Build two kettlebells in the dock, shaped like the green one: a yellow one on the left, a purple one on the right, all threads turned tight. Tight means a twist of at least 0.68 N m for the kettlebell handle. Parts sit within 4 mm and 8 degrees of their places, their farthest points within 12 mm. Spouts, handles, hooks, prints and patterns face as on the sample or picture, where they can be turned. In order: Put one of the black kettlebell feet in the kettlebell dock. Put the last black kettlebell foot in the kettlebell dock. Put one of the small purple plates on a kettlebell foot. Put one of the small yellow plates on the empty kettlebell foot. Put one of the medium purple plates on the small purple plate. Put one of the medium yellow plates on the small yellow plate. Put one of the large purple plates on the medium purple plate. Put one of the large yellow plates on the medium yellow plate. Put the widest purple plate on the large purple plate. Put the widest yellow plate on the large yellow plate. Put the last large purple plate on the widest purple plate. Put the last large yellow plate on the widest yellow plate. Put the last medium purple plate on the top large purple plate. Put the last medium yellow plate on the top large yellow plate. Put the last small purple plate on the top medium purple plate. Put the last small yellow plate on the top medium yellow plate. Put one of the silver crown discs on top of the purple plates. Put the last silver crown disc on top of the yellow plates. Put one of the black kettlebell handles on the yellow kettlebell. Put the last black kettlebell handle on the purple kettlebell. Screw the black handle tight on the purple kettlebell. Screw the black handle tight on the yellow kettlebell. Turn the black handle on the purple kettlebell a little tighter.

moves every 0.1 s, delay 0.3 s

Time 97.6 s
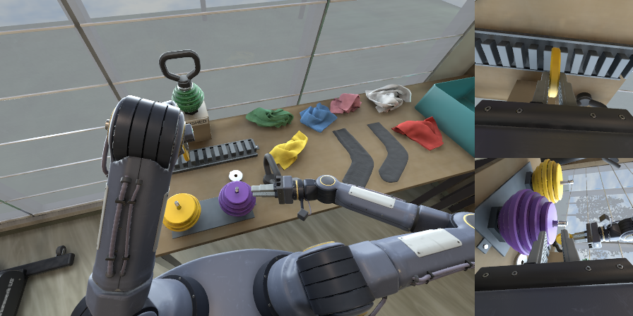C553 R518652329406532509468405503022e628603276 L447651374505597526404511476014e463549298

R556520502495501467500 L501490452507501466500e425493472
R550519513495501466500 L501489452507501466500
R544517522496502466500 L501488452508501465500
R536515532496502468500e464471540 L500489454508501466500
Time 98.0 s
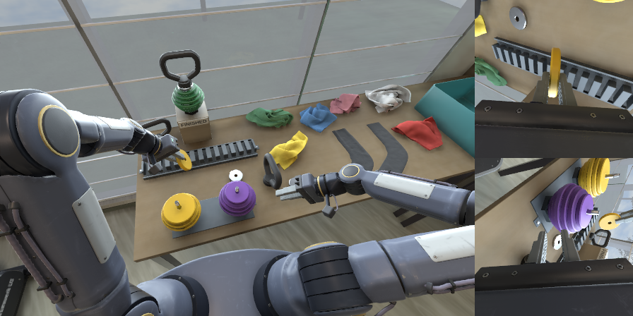C553 R541658327429570508431429509022e618569272 L449646356545583534418553480014e432539285

R528513537497501470500e470487545 L499489457508501468500
R523513542497501471500e472496550 L499488457507501469500
R518511545497501472500e471503553 L498488455507501468500
R513511541497502476500e476510549 L497490456507501468500
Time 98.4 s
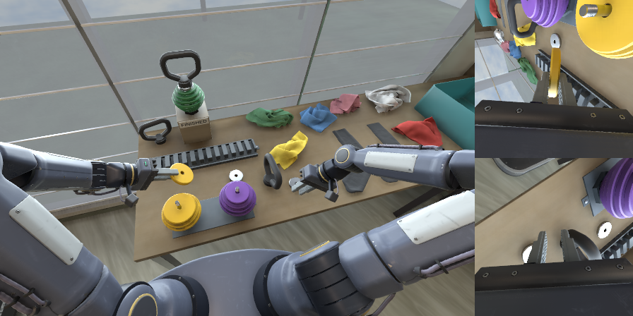C553 R556664339466594504407466514022e603556286 L449643337577550540450586488014e414543281

R507513527498501484500 L497496463507501472500
R504513512499500492500 L498504472505501480500
R502508503 L499513483503501488500
L500515492
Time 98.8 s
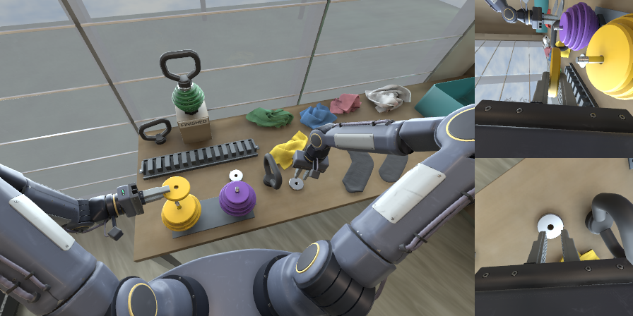C553 R562669355498600500401498517022e594558304 L447640321590511542489599498014e400556286

L501509497
L501501499500500499500
hold
hold
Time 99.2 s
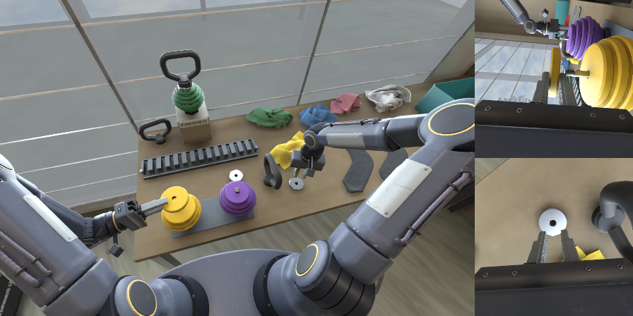C553 R562671356500600500401500517022e593559307 L447645316591501541499600500014e394566291

hold
hold
R501500499
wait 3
R500502499500500500540 L501500499
R501505499500500500540 L501502499
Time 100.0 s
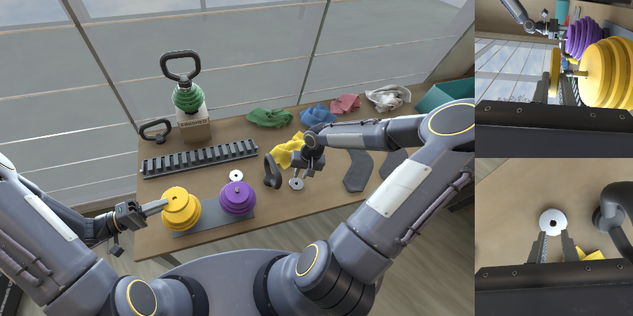C553 R563671356500600500401500517022e593560307 L447645316591501541499600499014e394566292

R501510499501500500540 L501506499
R501514499501501500540 L500510499
R500517498500501500540 L500511499
R500517499500500500529 L500510499
R500516499 L501509499
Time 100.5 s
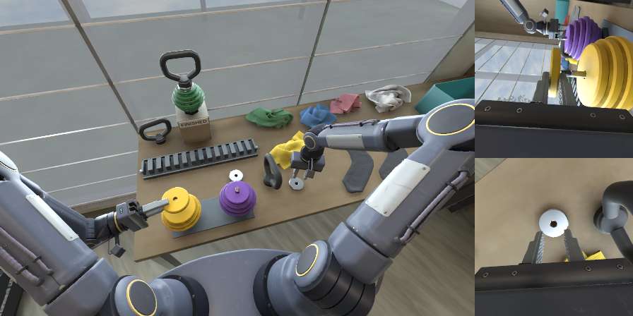C553 R563674356500600501401500517046e594561309 L447647316591501541499600499014e392569293

R501516499 L501508499
R500515499 L500504499501500499500
R500513499 L500501499
R500509499
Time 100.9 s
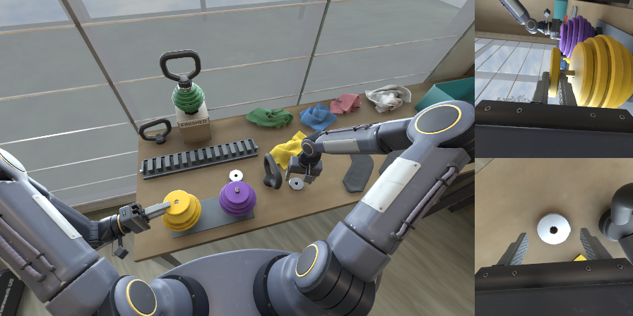C553 R563681356500600500401500517082e594565312 L447652316591501541499600499014e391574295

R500507499
hold
R500501499
hold
